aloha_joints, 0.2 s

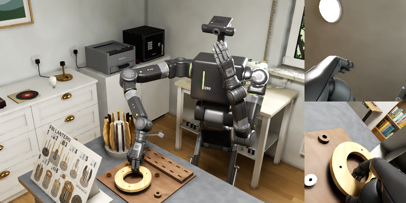R joints 88 47 -119 94 44 -41 75, 540 -258 892, 0 0 -100, 100 1 0, 35, tips 15 21 124, 24 71 125, 7 72 125, -10 40 60, -21 40 54. L joints 29 -2 -18 136 -61 25 -167, 222 38 1453, -58 -62 53, -65 -4 -76, 96, tips 15 12 123, 21 -106 124, 4 -106 125, -13 -107 122, -28 -104 102. Torso joints 381. Base. Camera 1668 295 1885, -83 -35 -44, -39 92 0
[0.500, -0.033, -0.311, 2.370, -1.056, 0.431, -2.922, 1.00, 0.015, 0.012, 0.123, 0.021, -0.106, 0.124, 0.004, -0.106, 0.125, -0.013, -0.107, 0.122, -0.028, -0.104, 0.102, 1.528, 0.828, -2.069, 1.633, 0.761, -0.713, 1.316, 0.37, 0.015, 0.021, 0.124, 0.024, 0.071, 0.125, 0.007, 0.072, 0.125, -0.010, 0.040, 0.060, -0.021, 0.040, 0.054, 0.381, 0.000, 0.000, 0.000]

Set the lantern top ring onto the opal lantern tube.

[0.500, -0.033, -0.311, 2.370, -1.056, 0.431, -2.922, 1.00, 0.015, 0.012, 0.123, 0.021, -0.106, 0.124, 0.004, -0.106, 0.125, -0.013, -0.107, 0.122, -0.028, -0.104, 0.102, 1.530, 0.828, -2.067, 1.634, 0.764, -0.715, 1.313, 0.22, 0.018, 0.049, 0.116, 0.023, 0.057, 0.121, 0.006, 0.058, 0.120, -0.010, 0.041, 0.058, -0.021, 0.040, 0.052, 0.381, 0.000, 0.000, 0.000]
